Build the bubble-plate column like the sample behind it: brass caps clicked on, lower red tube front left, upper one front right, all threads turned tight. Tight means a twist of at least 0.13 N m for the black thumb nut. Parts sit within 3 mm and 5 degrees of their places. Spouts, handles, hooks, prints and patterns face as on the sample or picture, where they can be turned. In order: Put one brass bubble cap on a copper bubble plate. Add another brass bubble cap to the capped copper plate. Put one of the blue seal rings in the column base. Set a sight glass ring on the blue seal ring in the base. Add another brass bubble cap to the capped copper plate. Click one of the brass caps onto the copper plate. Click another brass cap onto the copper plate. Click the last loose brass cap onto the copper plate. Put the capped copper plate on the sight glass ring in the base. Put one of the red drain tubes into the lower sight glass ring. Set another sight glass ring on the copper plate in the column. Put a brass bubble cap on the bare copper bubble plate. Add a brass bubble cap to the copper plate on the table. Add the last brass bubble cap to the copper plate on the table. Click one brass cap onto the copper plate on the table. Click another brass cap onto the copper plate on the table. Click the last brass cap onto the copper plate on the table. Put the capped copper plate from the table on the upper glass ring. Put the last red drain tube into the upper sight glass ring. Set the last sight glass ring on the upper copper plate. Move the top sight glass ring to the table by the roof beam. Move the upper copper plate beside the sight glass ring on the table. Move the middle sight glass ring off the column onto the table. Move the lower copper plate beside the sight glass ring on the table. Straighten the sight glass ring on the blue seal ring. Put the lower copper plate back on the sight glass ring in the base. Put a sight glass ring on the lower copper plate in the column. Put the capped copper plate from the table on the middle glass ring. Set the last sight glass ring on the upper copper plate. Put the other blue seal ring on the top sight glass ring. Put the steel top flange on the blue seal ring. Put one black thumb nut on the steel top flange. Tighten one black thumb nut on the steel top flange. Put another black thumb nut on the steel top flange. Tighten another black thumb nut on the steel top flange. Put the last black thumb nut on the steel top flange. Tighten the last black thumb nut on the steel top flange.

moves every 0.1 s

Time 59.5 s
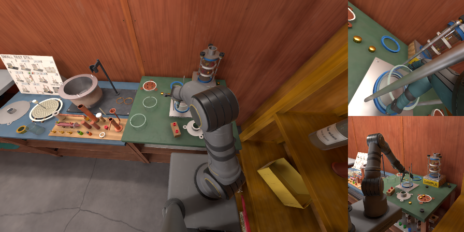C557 R510649375499600505546496589081t513482600i518593603m504592605e520554289

Rt499496498i500508495m500507496
Rt500492494i500514490m500510493
Rt499495496i500514489
Rt498499498i500505495
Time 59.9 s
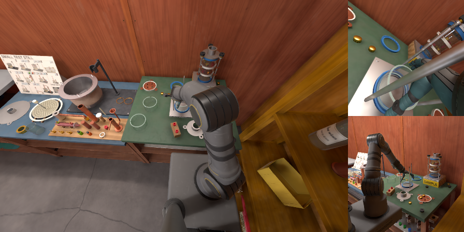C557 R510649375499600505546496589081t513475595i518603596m504601599e520554289

Rt500501500i500499500
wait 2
Ri500499501
R501499500
R501494500
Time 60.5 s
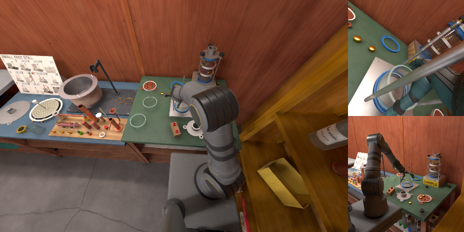C557 R510649375499600505546496589081t513477596i518602596m504602598e520554289

R501489500
R501484500
R501483500
R500485501
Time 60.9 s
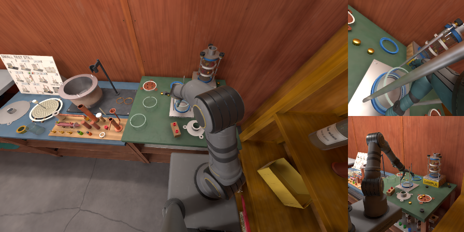C557 R510644375499600505546496589081t513477596i518602596m504602598e522552288

R501488501
hold
R501497500
hold
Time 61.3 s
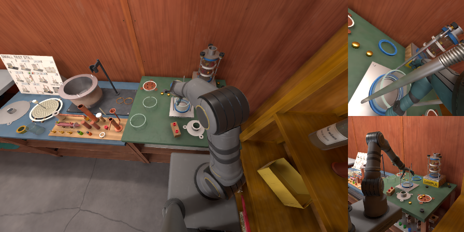C557 R510641375499600505546496589081t513477596i518602596m504602598e523552287

hold
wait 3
R501506499498500500500t500497498i500502498m500502498
R500512498495501499500
R500517498t500498499
